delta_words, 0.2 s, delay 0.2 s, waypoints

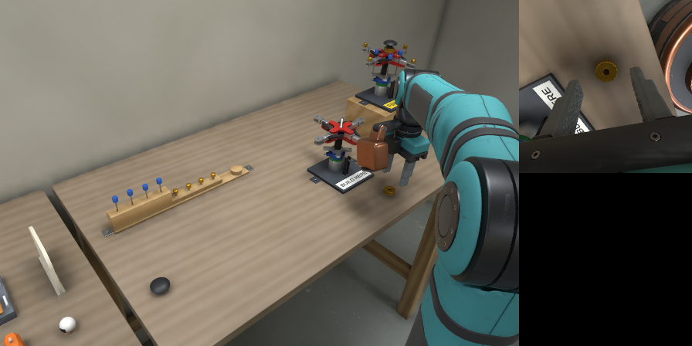R 345 590 817, 0 100 0, 44 0 -90, 52. Camera 1499, 1 59 81, 100 -2 0

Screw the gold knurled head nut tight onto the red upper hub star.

R left 1 down 6 tipaway 0
